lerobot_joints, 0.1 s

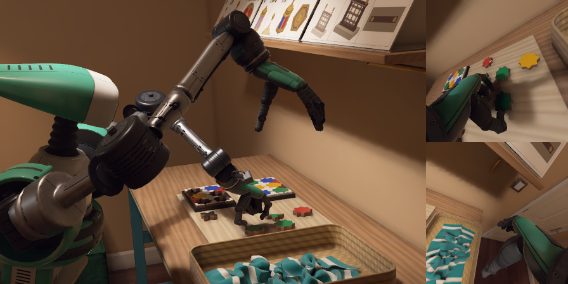R joints 134 24 -76 74 -100 99 -132, 585 -77 387, 0 0 -100, 100 0 0, 96, tips 15 -12 123, 21 106 124, 4 106 125, -13 107 122, -28 104 102. L joints -36 116 42 127 59 -79 108, 498 294 37, 0 0 -100, -74 -67 0, 32, tips 16 -15 108, 16 -79 109, 6 -44 74, -10 -40 66, -22 -39 59. Torso joints 153. Base. Camera 534 -1268 636, -8 97 -23, 100 7 -6
{"right_j1.pos": 133.7, "right_j2.pos": 24.2, "right_j3.pos": -75.6, "right_j4.pos": 74.2, "right_j5.pos": -99.7, "right_j6.pos": 99.0, "right_j7.pos": -131.7, "right_grip.pos": 100, "right_thumb_x.pos": 15.0, "right_thumb_y.pos": -12.0, "right_thumb_z.pos": 123.1, "right_index_x.pos": 21.1, "right_index_y.pos": 105.6, "right_index_z.pos": 124.2, "right_middle_x.pos": 4.0, "right_middle_y.pos": 106.3, "right_middle_z.pos": 125.3, "right_ring_x.pos": -12.5, "right_ring_y.pos": 106.7, "right_ring_z.pos": 121.6, "right_little_x.pos": -28.1, "right_little_y.pos": 104.4, "right_little_z.pos": 102.2, "left_j1.pos": -36.2, "left_j2.pos": 116.5, "left_j3.pos": 41.6, "left_j4.pos": 127.0, "left_j5.pos": 59.1, "left_j6.pos": -79.2, "left_j7.pos": 107.7, "left_grip.pos": 33, "left_thumb_x.pos": 15.6, "left_thumb_y.pos": -14.7, "left_thumb_z.pos": 108.3, "left_index_x.pos": 15.6, "left_index_y.pos": -79.1, "left_index_z.pos": 108.8, "left_middle_x.pos": 6.5, "left_middle_y.pos": -43.6, "left_middle_z.pos": 73.7, "left_ring_x.pos": -10.2, "left_ring_y.pos": -40.0, "left_ring_z.pos": 66.1, "left_little_x.pos": -21.7, "left_little_y.pos": -39.2, "left_little_z.pos": 59.5, "t1.pos": 152.9, "forward.pos": 0.0, "left.pos": 0.0, "turn_left.pos": 0.0}

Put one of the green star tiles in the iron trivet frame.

{"right_j1.pos": 133.8, "right_j2.pos": 24.2, "right_j3.pos": -75.6, "right_j4.pos": 74.2, "right_j5.pos": -99.7, "right_j6.pos": 99.1, "right_j7.pos": -131.6, "right_grip.pos": 100, "right_thumb_x.pos": 14.9, "right_thumb_y.pos": -12.0, "right_thumb_z.pos": 123.1, "right_index_x.pos": 21.1, "right_index_y.pos": 105.6, "right_index_z.pos": 124.3, "right_middle_x.pos": 3.9, "right_middle_y.pos": 106.3, "right_middle_z.pos": 125.3, "right_ring_x.pos": -12.6, "right_ring_y.pos": 106.7, "right_ring_z.pos": 121.6, "right_little_x.pos": -28.2, "right_little_y.pos": 104.3, "right_little_z.pos": 102.2, "left_j1.pos": -36.6, "left_j2.pos": 116.9, "left_j3.pos": 41.7, "left_j4.pos": 126.8, "left_j5.pos": 59.0, "left_j6.pos": -78.8, "left_j7.pos": 108.2, "left_grip.pos": 32, "left_thumb_x.pos": 15.6, "left_thumb_y.pos": -14.6, "left_thumb_z.pos": 108.2, "left_index_x.pos": 15.5, "left_index_y.pos": -79.1, "left_index_z.pos": 108.7, "left_middle_x.pos": 6.5, "left_middle_y.pos": -43.6, "left_middle_z.pos": 73.8, "left_ring_x.pos": -10.3, "left_ring_y.pos": -40.2, "left_ring_z.pos": 65.5, "left_little_x.pos": -20.8, "left_little_y.pos": -38.8, "left_little_z.pos": 59.6, "t1.pos": 152.9, "forward.pos": 0.0, "left.pos": 0.1, "turn_left.pos": 0.0}
